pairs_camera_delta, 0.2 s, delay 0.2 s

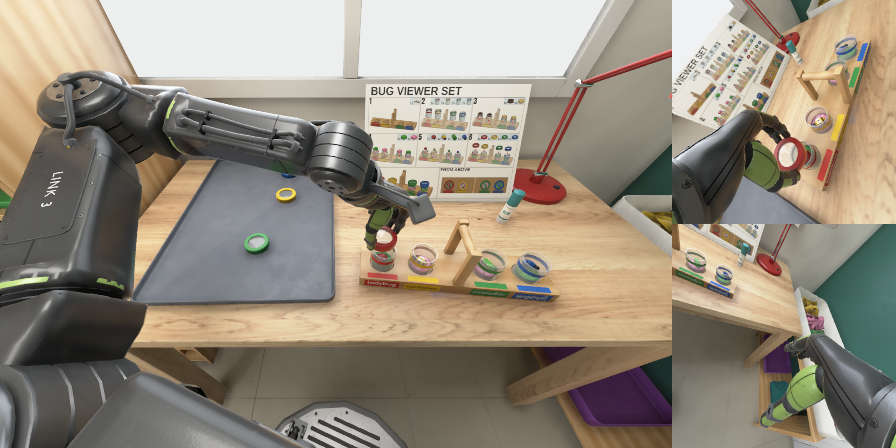R 498 246 138, 0 71 71, 47 -62 62, 96, tips 15 -12 123, 21 106 124, 4 106 125, -13 107 122, -28 104 102. L 89 19 462, 0 71 71, -71 50 -50, 48, tips 15 -13 124, 25 -76 125, 6 -76 125, -10 -43 56, -22 -42 51. Base. Head 20 45. Camera 1192, 0 -71 -70

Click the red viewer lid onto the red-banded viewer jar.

R: position x=-1 y=-1 z=+0 thumb thumb_x=+0 thumb_y=+0 thumb_z=+0 index index_x=+0 index_y=+0 index_z=+0 ring ring_x=+0 ring_y=+0 ring_z=+0 | L: position x=+9 y=+12 z=+9 rotation rx=+0.0 ry=+1.4 rz=+0.7 grip=-15 thumb thumb_x=+4 thumb_y=-41 thumb_z=-11 index index_x=-3 index_y=+21 index_z=-5 middle middle_x=+0 middle_y=+20 middle_z=-6 ring ring_x=+0 ring_y=+0 ring_z=+0 little little_x=+0 little_y=+0 little_z=+0 | base forward=+0 left=+0 turn_left=+0.0
